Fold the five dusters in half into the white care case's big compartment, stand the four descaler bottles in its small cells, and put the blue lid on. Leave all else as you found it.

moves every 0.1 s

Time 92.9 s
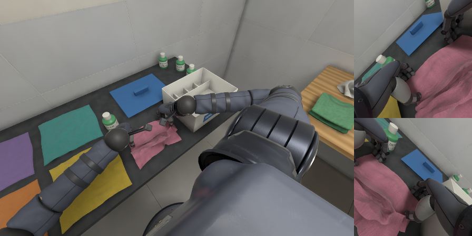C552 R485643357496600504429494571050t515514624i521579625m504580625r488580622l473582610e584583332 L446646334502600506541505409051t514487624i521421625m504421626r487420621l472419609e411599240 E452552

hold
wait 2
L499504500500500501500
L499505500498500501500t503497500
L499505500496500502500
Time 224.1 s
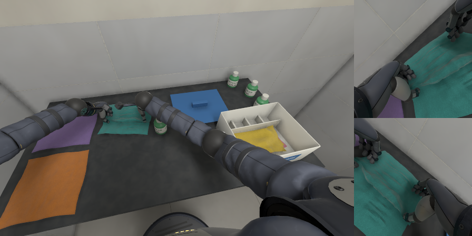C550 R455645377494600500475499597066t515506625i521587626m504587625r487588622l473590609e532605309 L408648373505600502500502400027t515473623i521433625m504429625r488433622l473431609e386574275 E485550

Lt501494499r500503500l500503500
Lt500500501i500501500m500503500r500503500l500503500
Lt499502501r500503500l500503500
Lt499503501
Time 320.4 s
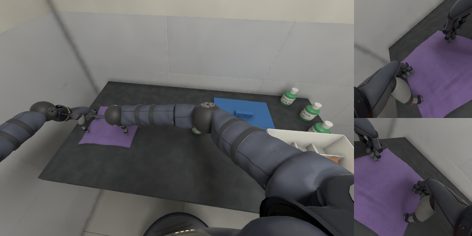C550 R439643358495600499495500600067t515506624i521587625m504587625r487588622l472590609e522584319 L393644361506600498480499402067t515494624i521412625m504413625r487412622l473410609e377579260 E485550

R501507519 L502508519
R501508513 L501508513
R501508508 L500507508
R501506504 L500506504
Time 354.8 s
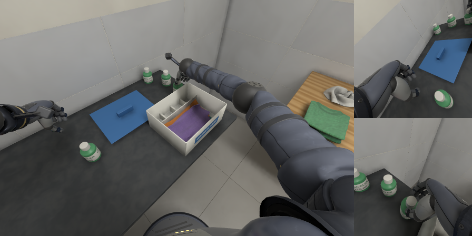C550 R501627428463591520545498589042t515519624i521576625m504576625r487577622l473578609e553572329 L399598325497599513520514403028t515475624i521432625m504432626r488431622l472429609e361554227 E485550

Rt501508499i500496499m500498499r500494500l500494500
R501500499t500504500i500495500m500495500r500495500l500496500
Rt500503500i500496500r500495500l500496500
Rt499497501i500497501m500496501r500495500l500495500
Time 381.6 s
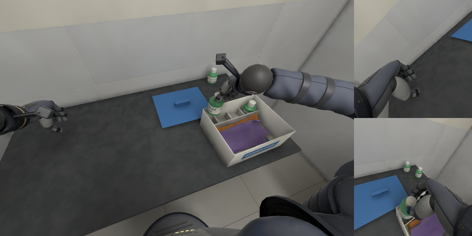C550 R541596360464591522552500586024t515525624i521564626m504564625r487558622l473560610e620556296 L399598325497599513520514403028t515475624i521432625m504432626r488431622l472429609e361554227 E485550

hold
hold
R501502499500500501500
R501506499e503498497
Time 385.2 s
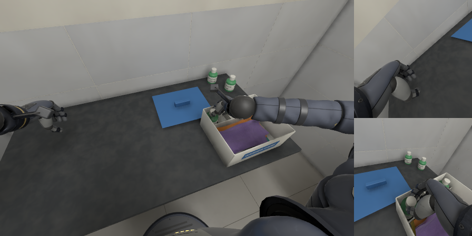C550 R541621360464590523552499586024t515525624i521564626m504564625r487558622l473560610e619562297 L399598325497599513520514403028t515475624i521432625m504432626r488431622l472429609e361554227 E485550

R500505499
R500505499
R500505500
R500505500
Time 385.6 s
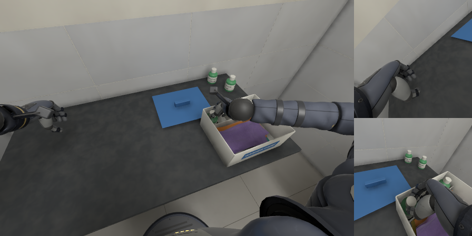C550 R541624360464590522552499586024t515525624i521564626m504564625r487558622l473560610e619563297 L399598325497599513520514403028t515475624i521432625m504432626r488431622l472429609e361554227 E485550

R500505500
R500504500
R501504500
R501503499
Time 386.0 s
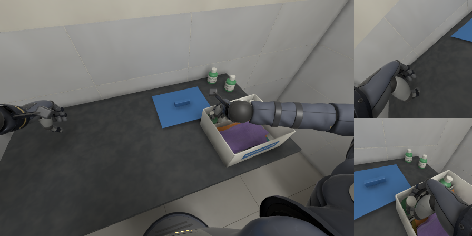C550 R542626360464590522552499586024t515525624i521564626m504564625r487558622l473560610e618564297 L399598325497599513520514403028t515475624i521432625m504432626r488431622l472429609e361554227 E485550

R500503499
hold
hold
R500499500
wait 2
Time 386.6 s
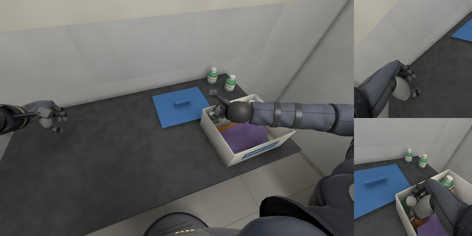C550 R541626360464590522552499586024t515524624i521564626m504564625r487558622l473560610e618564297 L399598325497599513520514403028t515475624i521432625m504432626r488431622l472429609e361554227 E485550

R500500500
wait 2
Rt501513497i500492497m500496498
Rt500503500i500498500m500499500
Rt500499500i500501500m500501500r500501500l500501500
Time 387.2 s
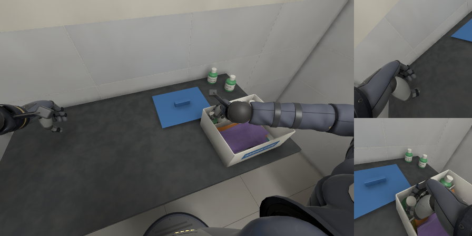C550 R541626360464590523552499586027t516523625i521565626m504564625r487558622l473560610e618564297 L399598325497599513520514403028t515475624i521432625m504432626r488431622l472429609e361554227 E485550

Rt500498500i500502500m500502500r500503500l500503500
Rt500497500i500503500m500504500r500504500l500504500
Rt500495500i500507500m500507500r500508500l500508500
Ri500507500m500507500r500512500l501510500
Rt500499500r500512500l500509500
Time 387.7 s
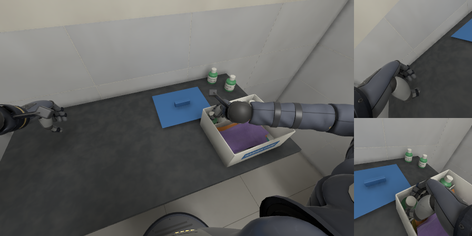C550 R541626360464590522552499586038t515519625i521572626m504571625r487566622l473568610e618564297 L399598325497599513520514403028t515475624i521432625m504432626r488431622l472429609e361554227 E485550

R500499500i500502500l500508499
Rt500502500
Rl500502500
hold
R500499500
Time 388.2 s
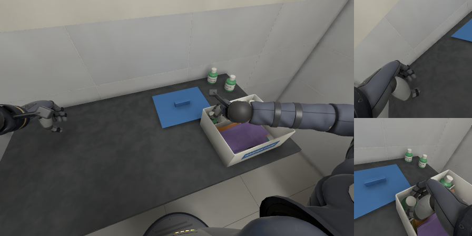C550 R541626360464590522552499586038t516520625i521574626m504573625r487574622l473576609e618564297 L399598325497599513520514403028t515475624i521432625m504432626r488431622l472429609e361554227 E485550

R500495500
R500491500
R500487500
R500484500
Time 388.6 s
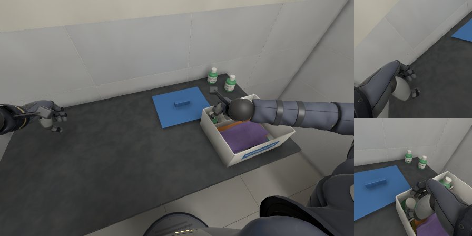C550 R541623360464590523552499586038t516520625i521574626m504573625r487574622l473576610e619563297 L399598325497599513520514403028t515475624i521432625m504432626r488431622l472429609e361554227 E485550

R500481500
R500482500
R500490500
hold
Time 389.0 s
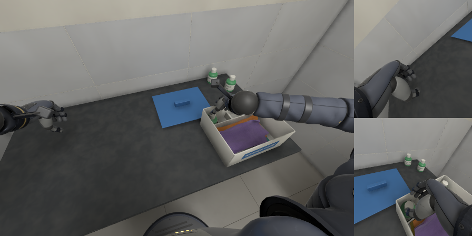C550 R541616360464590523552499586038t516520625i521574626m504573625r487574622l473576610e619561296 L399598325497599513520514403028t515475624i521432625m504432626r488431622l472429609e361554227 E485550

R500500500
hold
hold
R502494503t499499500m500501500r500501500l500501500
R504489508500500499500t499498500i500502500m500503500r500502500l500503500
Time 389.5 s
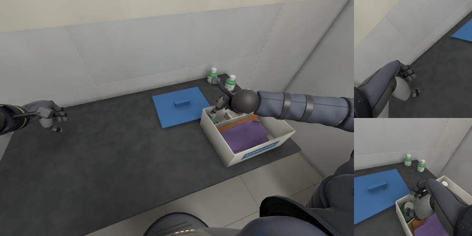C550 R542614361464590523552499586039t515520625i521574626m504573625r487575622l473576610e620561296 L399598325497599513520514403028t515475624i521432625m504432626r488431622l472429609e361554227 E485550

R508484515501500498500
R511482521501500498500t500497500i500503500m500503500r500503500l500503500
R516486530501501497500t500497500i500503500m500503500r500503500l500503500
R521493537502501496500t500497500i500503500
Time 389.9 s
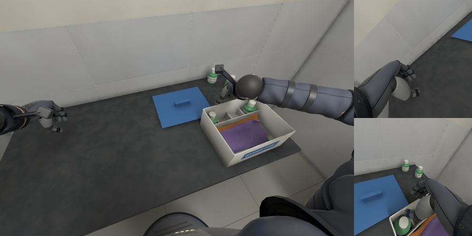C550 R546609370467591524552497585045t515517625i521577626m504577625r487577622l473579610e619559297 L399598325497599513520514403028t515475624i521432625m504432626r488431622l472429609e361554227 E485550

R523497541502501495500t500497500i500503500m500503500r500503500l500503500
R524498542502501495500t500497500i500503500m500503500r500503500
R524499542502502496500l500502500e492497511
R524499542502502496500t500498500i500502500m500502500r500502500l500502500
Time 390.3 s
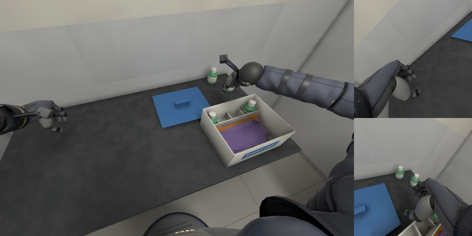C550 R558608390474593527553491584052t515514625i521580626m504580625r487581622l473583610e617559300 L399598325497599513520514403028t515475624i521432625m504432626r488431622l472429609e361554227 E485550

R523499542501502496500
R523500542501502496500
R523501542502501496500
R522502542502501496500
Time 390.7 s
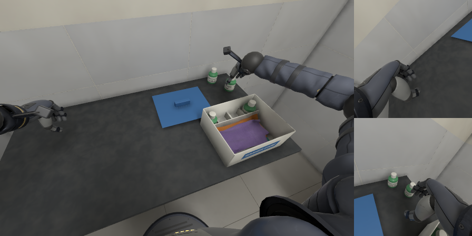C550 R568608408480594528554487583053t515513625i521581626m504581625r487582622l473584610e612559306 L399598325497599514520514403028t515475624i521432625m504432626r488431622l472429609e361554227 E485550

R522504542502502496500
R521507543502502497500
R520511542502501497500
R520514540502501498500
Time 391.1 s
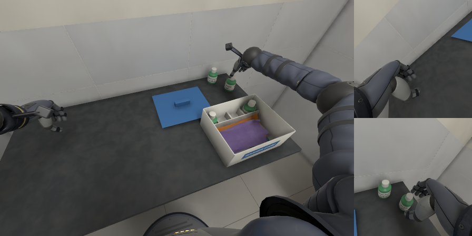C550 R578611426485594530555483582053t515513625i521581626m504581625r487582622l473584610e602562314 L399598325497599513520514403028t515475624i521432625m504432626r488431622l472429609e361554227 E485550

R517515534
R514516527501501499500
R509515519
R506513511
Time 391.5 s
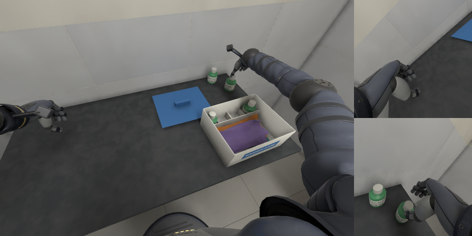C550 R583617436485594531555482581053t515513625i521581626m504581625r487582622l473584610e589565322 L399598325497599513520514403028t515475624i521432625m504432626r488431622l472429609e361554227 E485550

R503508505
hold
hold
hold
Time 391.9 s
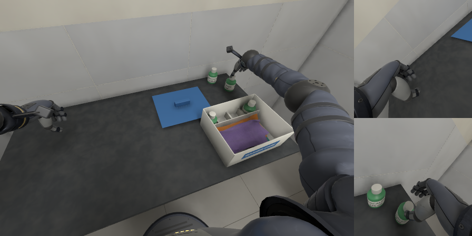C550 R583619437486594531555481581053t515513625i521581626m504581625r487582622l473584610e587566323 L399598325497599513520514403028t515475624i521432625m504432626r488431622l472429609e361554227 E485550

R500504500500500499500
R501508500
R501512500
R502514500t500501500r500498500l500498500e494503502
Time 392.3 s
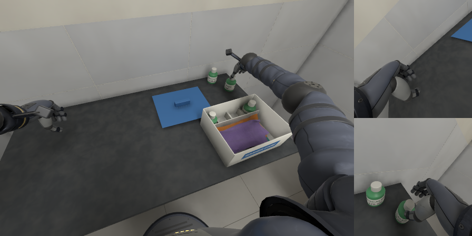C550 R584622437486594531555481581053t515513625i521581626m504581625r487582622l473584610e586568323 L399598325497599513520514403028t515475624i521432625m504432626r488431622l472429609e361554227 E485550

R501513500t501506500i499497500m500499500
R500510500t500503500m500497500r500497500
R500509500t500504500m500498500l500498500
R501506500t501510498i500495499m500496499r500496500l500496500
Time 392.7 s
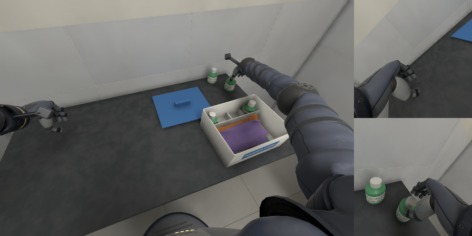C550 R584627437486594531555481581047t515517625i521578626m504579625r487579622l473581610e583570324 L399599325497599513520514403028t515475624i521432625m504432626r488431622l472429609e361554227 E485550

R500504500t500501500i500499500m500499500
Rt500507499i500495499m500497500
Rt499496500i500499500
R500500500t500502500i500496500m500496500r500495500l500498500
Rt500498500i500496500m500495500r500494500l500497500
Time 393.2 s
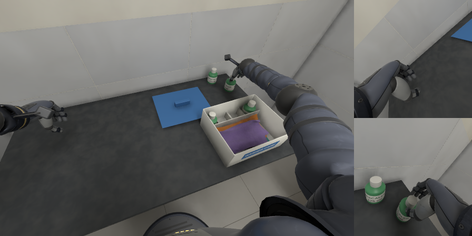C550 R584628437486594531555481581039t515521624i521574625m504576625r487575622l473578610e583570324 L399598325497599513520514403028t515475624i521432625m504432626r488431622l472429609e361554227 E485550

Rt500498500r500494500
Ri500496500m500495500r500494500l500497500
Ri500496500m500495500r500494500l500497500
Ri500496500m500495500r500494500l500496500
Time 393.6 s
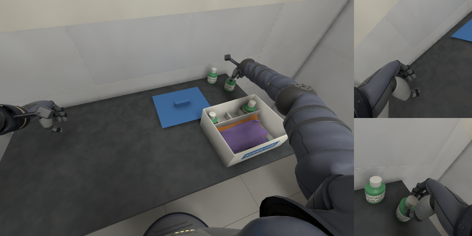C550 R584628437486594531555481581035t515519624i521569625m504569625r487567622l472574610e583570324 L399598325497599513520514403028t515475624i521432625m504432626r488431622l472429609e361554227 E485550

Ri500496500m500495500r500494500l500496500
Ri500496500m500495500r500494500l500496500
Ri500501500m500495500r500494500l500495500
Rm500495500r500494500l500495500
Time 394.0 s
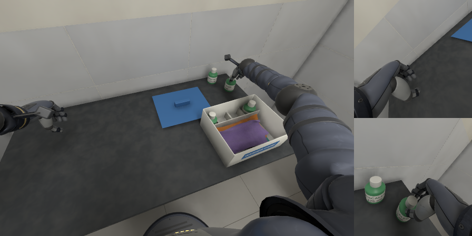C550 R584628437486594531555481581031t515519624i521566625m504564625r487560622l472569610e583570324 L399598325497599513520514403028t515475624i521432625m504432626r488431622l472429609e361554227 E485550

Rt500501500i501500500m501500500r500496500l500494500
Rt500506500i500496500m500500499r500501500l500494500
Rt501513498i500492498m500498498
Rt502519496i499490497m500495498
